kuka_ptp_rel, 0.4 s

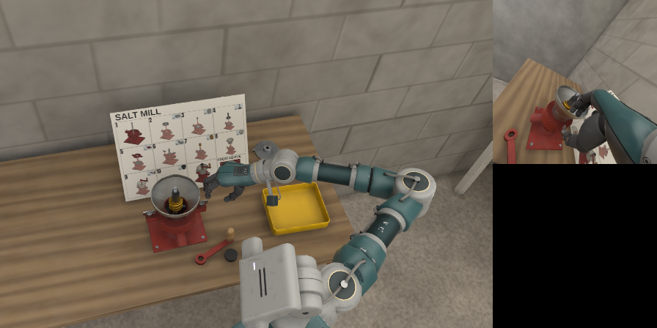R joints 103 82 -112 120 107 -27 -23, 483 -192 985, 21 26 -94, 64 69 33, 38, tips 15 20 124, 23 74 125, 6 74 126, -10 40 66, -21 39 59. Torso joints 677. Base. Camera -87 302 2153, 42 -43 -80, -61 -78 10

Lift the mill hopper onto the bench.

PTP_REL {A1 -9.23, A2 -2.58, A3 7.73, A4 -7.04, A5 31.43, A6 1.21, A7 -34.86}
GRIP(38.7)
